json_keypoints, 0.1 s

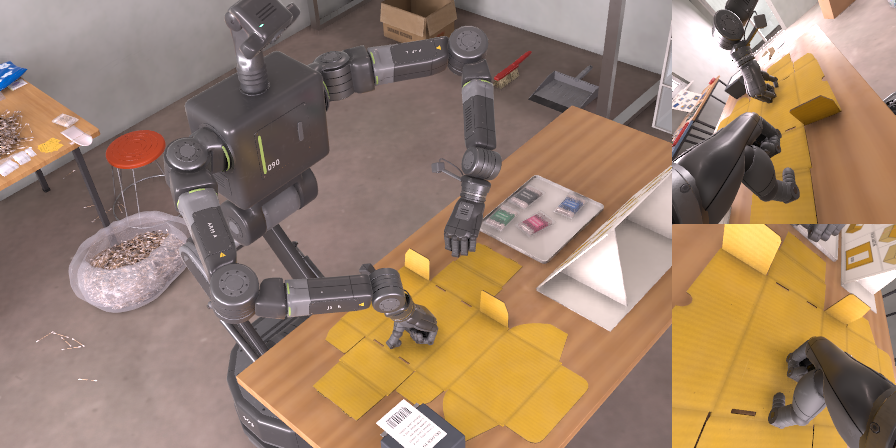R 500 -62 -8, -6 -26 -96, 25 93 -26, 11, tips 16 16 107, 20 42 63, 6 43 74, -10 40 66, -21 39 60. L 437 181 51, 2 -6 -100, -28 96 -7, 10, tips 16 -17 107, 21 -42 63, 6 -43 75, -10 -40 66, -22 -39 60. Base. Camera 1310 -857 1381, -59 46 -66, 69 71 -11
{"right": {"points": [506.8, -31.1, 108.2, 496.1, -76.5, -3.5, 503.9, -47.3, -11.7], "thumb": [16.2, 16.2, 106.7], "index": [20.4, 41.9, 63.3], "middle": [5.9, 43.0, 73.8], "ring": [-9.9, 40.3, 66.0], "little": [-21.3, 38.9, 59.8]}, "left": {"points": [433.7, 188.4, 170.5, 432.4, 195.4, 49.7, 440.9, 166.2, 51.8], "thumb": [16.3, -17.3, 106.6], "index": [20.9, -42.2, 63.3], "middle": [6.4, -43.2, 74.6], "ring": [-9.9, -40.3, 65.8], "little": [-21.6, -39.3, 59.7]}, "base": [0.0, 0.0, 0.000]}

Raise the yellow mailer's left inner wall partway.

{"right": {"points": [505.0, -32.2, 96.8, 493.5, -76.8, -15.0, 501.0, -48.3, -23.0], "thumb": [16.7, 17.2, 106.3], "index": [21.1, 41.9, 63.7], "middle": [5.8, 43.5, 73.8], "ring": [-10.2, 40.0, 66.7], "little": [-20.7, 38.8, 59.2]}, "left": {"points": [458.8, 225.7, 152.0, 456.8, 236.1, 31.6, 464.2, 206.9, 32.7], "thumb": [16.3, -17.2, 106.6], "index": [21.0, -41.5, 63.9], "ring": [-10.5, -40.4, 65.9], "little": [-20.5, -39.3, 59.3]}}
